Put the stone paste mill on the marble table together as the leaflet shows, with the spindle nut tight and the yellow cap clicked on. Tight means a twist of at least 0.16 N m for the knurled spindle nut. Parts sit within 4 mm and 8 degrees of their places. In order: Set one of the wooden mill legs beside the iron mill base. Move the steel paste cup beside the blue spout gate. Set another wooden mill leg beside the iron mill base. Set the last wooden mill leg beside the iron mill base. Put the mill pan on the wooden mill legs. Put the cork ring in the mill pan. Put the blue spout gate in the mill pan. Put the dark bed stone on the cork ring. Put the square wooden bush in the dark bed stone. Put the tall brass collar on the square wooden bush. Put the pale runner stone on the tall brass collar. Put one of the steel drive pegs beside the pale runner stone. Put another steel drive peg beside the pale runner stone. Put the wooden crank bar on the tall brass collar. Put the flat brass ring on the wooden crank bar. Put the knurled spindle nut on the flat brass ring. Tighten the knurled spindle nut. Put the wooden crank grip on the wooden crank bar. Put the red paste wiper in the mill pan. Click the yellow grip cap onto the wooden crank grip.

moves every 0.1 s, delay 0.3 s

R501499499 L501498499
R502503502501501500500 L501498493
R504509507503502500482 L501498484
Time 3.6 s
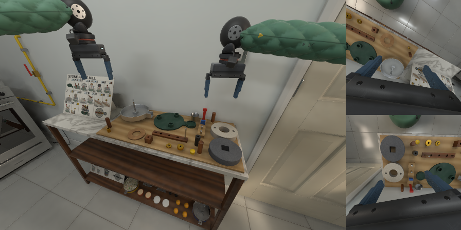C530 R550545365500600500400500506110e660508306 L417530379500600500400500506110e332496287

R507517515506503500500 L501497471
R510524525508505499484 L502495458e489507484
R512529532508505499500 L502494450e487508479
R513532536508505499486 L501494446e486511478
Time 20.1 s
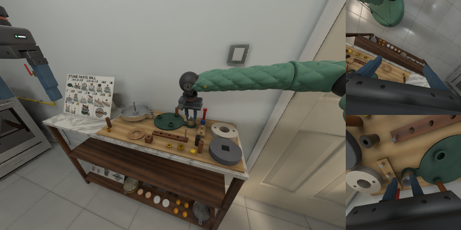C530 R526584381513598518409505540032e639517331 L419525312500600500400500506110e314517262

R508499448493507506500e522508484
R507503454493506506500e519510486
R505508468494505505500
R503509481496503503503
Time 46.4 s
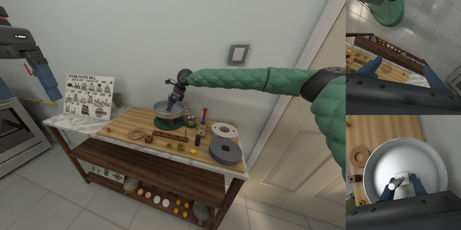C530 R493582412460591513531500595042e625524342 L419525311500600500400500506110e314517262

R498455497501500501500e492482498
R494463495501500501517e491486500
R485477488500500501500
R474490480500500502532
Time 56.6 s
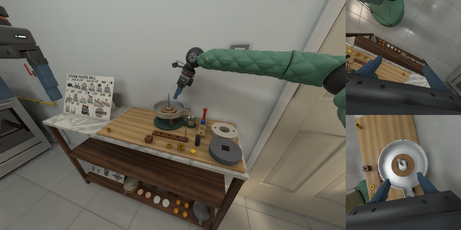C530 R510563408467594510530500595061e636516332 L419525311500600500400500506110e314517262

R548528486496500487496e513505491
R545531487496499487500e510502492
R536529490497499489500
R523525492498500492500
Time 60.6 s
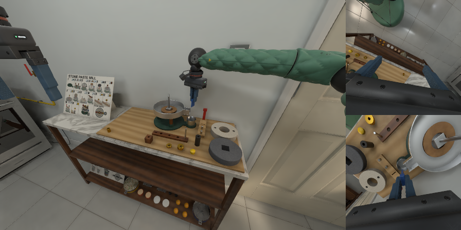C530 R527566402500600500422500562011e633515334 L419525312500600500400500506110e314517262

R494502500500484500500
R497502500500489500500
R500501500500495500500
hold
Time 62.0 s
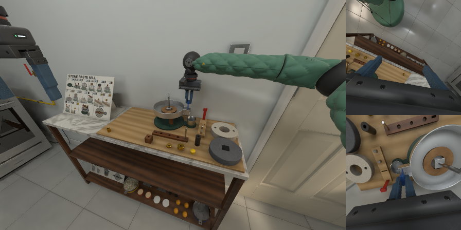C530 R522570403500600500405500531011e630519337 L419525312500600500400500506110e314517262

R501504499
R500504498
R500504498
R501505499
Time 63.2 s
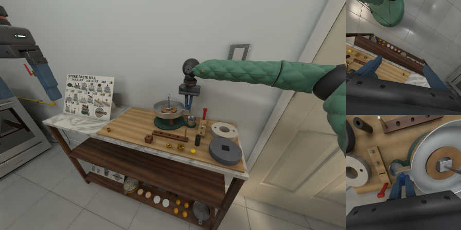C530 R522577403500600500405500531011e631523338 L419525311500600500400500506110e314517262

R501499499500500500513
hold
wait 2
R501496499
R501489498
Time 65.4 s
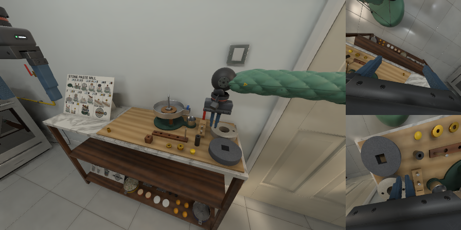C530 R551584359500600501405500531010e668528306 L419525312500600500400500506110e314518262

R510508484499500500503
R505503493500500500495
R502500498500500500500
hold
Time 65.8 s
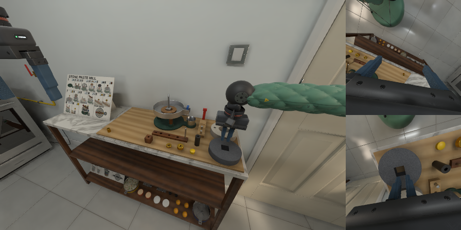C530 R559590346500600500405500532013e675533297 L418525312500600500400500506110e313518262

hold
hold
hold
hold
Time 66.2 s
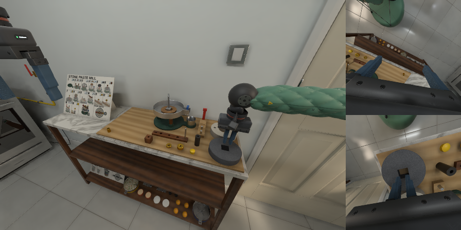C530 R560591345500600500405500531013e675533296 L418525312500600500400500506110e314518262

hold
R500504499
R500510499
R500517499
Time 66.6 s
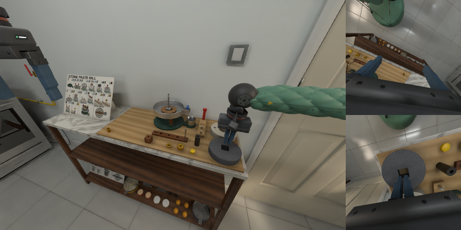C530 R560591345500600500405500531005e675533296 L418525312500600500400500506110e314518262

R501522499e499508504
R501518499
R500511499
hold
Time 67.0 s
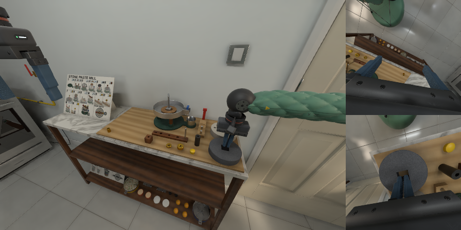C530 R560598345500600500405500531005e675536297 L418525312500600500400500506110e314518262

R501501499500500500519
R501500499
hold
hold
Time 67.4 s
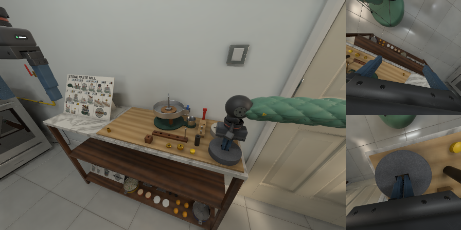C530 R560602345500600500405500531007e675537297 L418525312500600500400500506110e314518262

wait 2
R500499499
R500493499
R499485500
R495472504
R491462508
R485459514e485480517
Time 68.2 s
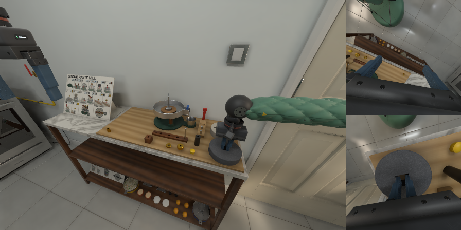C530 R559601345500600500405500531012e675537297 L418525312500600500400500506110e313517262

R481460519e480478522
R479463522e477478524
R478466523
R476467524
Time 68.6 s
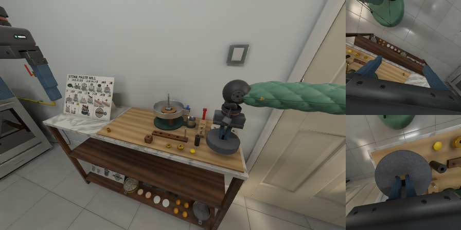C530 R554587350500600500405500531012e672531301 L418525312500600500400500506110e313518262

R475469524
R474470526
R474472526e470484525
R474472528e469484524
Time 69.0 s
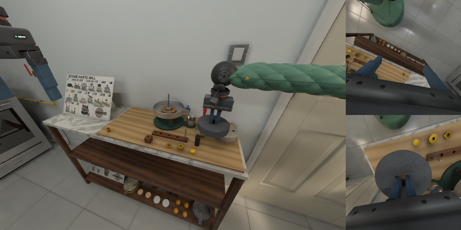C530 R544574361500600500405500531012e662523311 L418525312500600500400500506110e314517262

R474473527e468487524
R473475527e467489524
R472476528e466489523
R473478528e465491522
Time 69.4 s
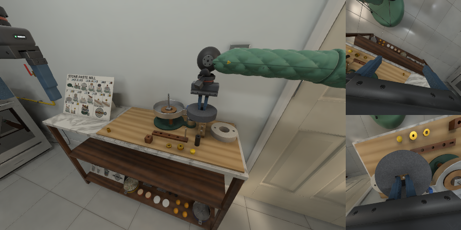C530 R531562374500600500405501531012e646514324 L419525312500600500400500506110e314517262

R472478529e464492522
R472479528e462493522
R472481528e462494521
R471483529e460495520
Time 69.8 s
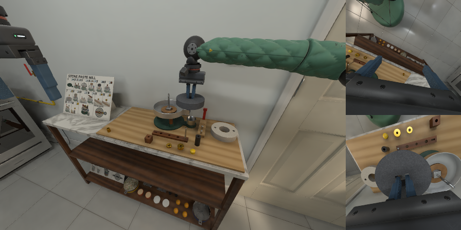C530 R519555386500600500405500531012e635510331 L419525311500600500400500506110e314517262

R471484530501499500500
R471487530
R472492528
R478500522
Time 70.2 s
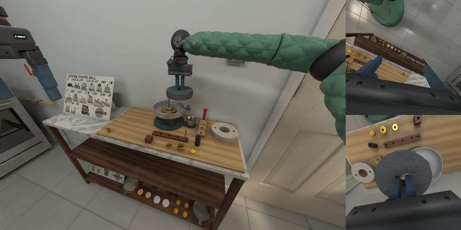C530 R506549399500600500405500531012e619507338 L419525311500600500400500506110e314517261

R485506516
R493510508
R498513503
R501513499e495509505
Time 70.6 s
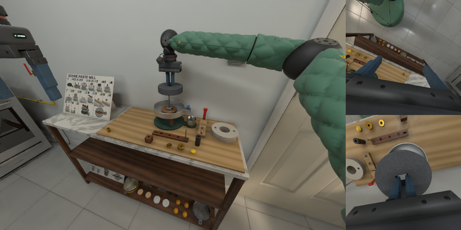C530 R495549410501600500405501530012e604507345 L419525311500600500400500506110e315517261

R501510499e496507504
R501503499e495505504
hold
hold
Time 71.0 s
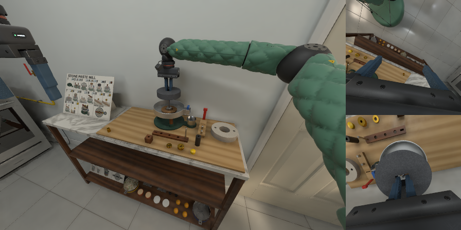C530 R493557412500600500405500531012e602511347 L419525311500600500400500506110e314517261

hold
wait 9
R501496498500500501500
R502498498
R502499499
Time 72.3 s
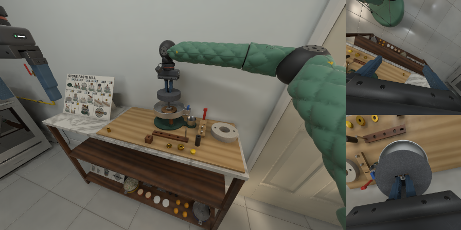C530 R493558412500600500405500531012e602511347 L419525311500600500400500506110e314517261

R501500499499501500500
R501500499
R501500499
R501500498
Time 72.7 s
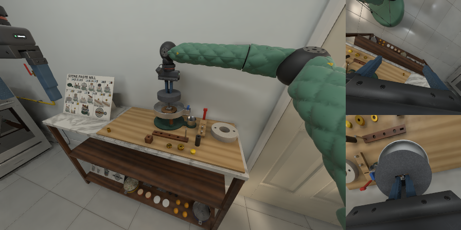C530 R493560412500600500405500531012e603513348 L419525311500600500400500506110e314517261

R501500498
R501499499
hold
hold
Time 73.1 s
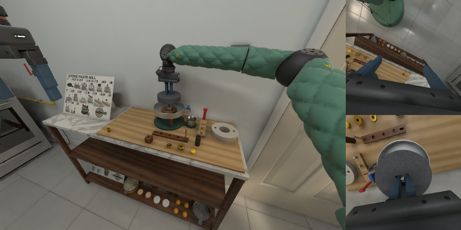C530 R494563412500600499405500531012e603514348 L419525311500600500400500506110e314517261

hold
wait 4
R501500498
R501506498
R501511499501500500500
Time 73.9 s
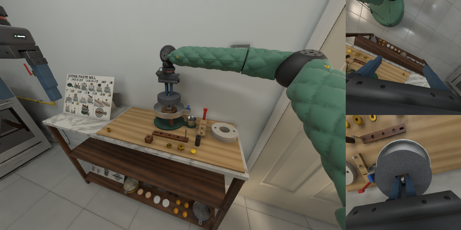C530 R494563412500600499405500531012e603514348 L419525311500600500400500506110e314517261

R501513499
R501515499
R501513499500499500500
R501509498e495505503
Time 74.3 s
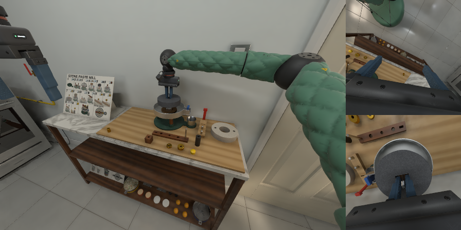C530 R493570412500600500405500531012e604517349 L419525311500600500400500506110e314517261

R501504498e494503503
R500501498
R501502499
R501502499
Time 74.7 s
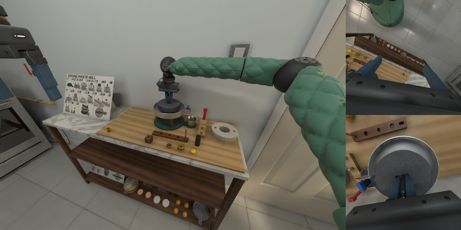C530 R493577412500600500405500530012e604519349 L419525311500600500400500506110e314517261

R501501499
R501500499
hold
hold
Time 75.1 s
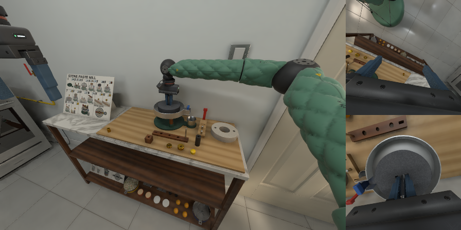C530 R493579412500600500405500531012e604521350 L419525311500600500400500506110e314517261

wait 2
R501500499501500501497
hold
R501500499500500500497
hold
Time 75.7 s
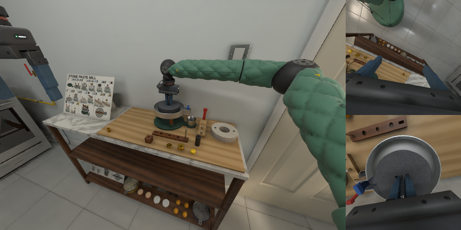C530 R493579413500600500405500531012e604521350 L419525311500600500400500506110e314517262

R501498499
R501494499
R501488499
R501481499
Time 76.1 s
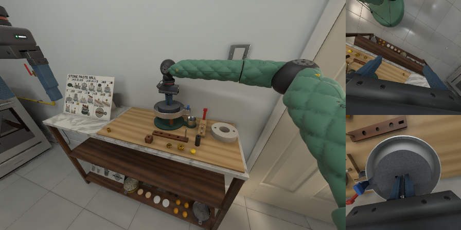C530 R493579413500600500405500531010e604521350 L419525311500600500400500506110e314517262

R501480498
R501485498
hold
hold
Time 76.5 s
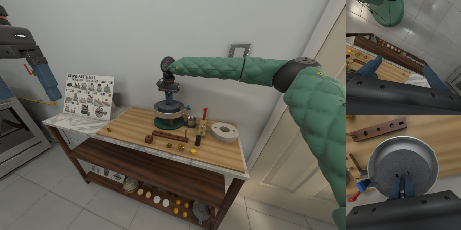C530 R493574412500600500405500531010e604519350 L419525311500600500400500506110e314517261

hold
R501489499500500500515
R501480499
R500468498
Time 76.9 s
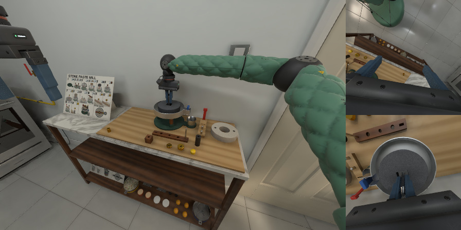C530 R493573412500600500405500531010e604519350 L419525311500600500400500506110e314517262

R501461498e492484497
R500469497
R498479494500500500503
R494490487 L501499500
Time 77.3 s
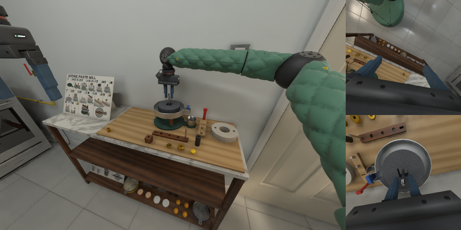C530 R493563412500600500405500530025e603515349 L419525311500600500400500506110e314517261

R490499479500500500505
R486510469
R483517463500500500504
R481523461e495506504
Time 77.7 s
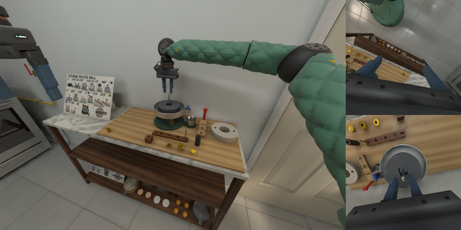C530 R491556409500600500405500531033e602510347 L419525311500600500400500506110e314517262

R481525462500500501504e493507505
R481526462e492510506
R482527463500500500505e490511507
R483528463e488511508
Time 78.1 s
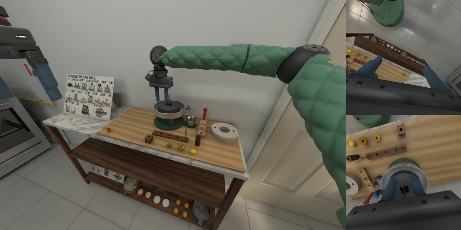C530 R482567391500600501405500530041e602512348 L419525311500600500400500506110e314517262

R483528464e487511508
R483528465e486512508
R485525468e485512508
R489518476e488510507
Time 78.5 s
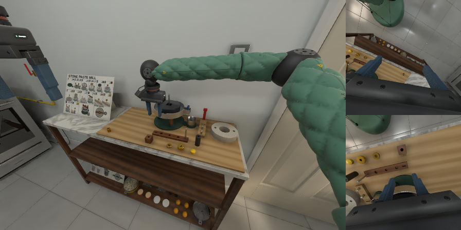C530 R474580375500600501405500531046e598515350 L419525312500600500400500506110e315517262

R493512484e491508505
R497505491e495505503
hold
hold
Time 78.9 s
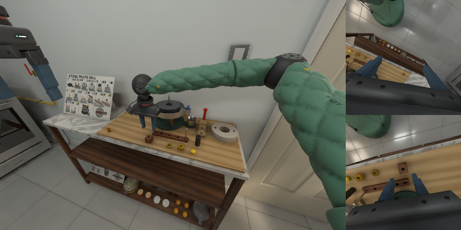C530 R469589365500600501405500530046e594517353 L419525312500600500400500506110e315517262

R501499499
R501500499
R501505499
R501510499499501500500
R501517500
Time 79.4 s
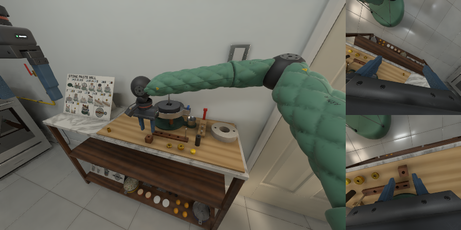C530 R469589364500600501405500531046e593517353 L419525312500600500400500506110e315517262

R501522500
R501520499
R501514499
R501506499
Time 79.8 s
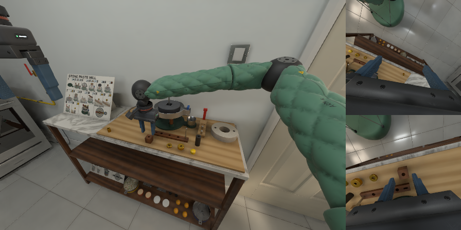C530 R469594364500600500405500531046e593520354 L419525312500600500400500506110e315517262

hold
hold
R500499499500500501460
R500499499500500501460
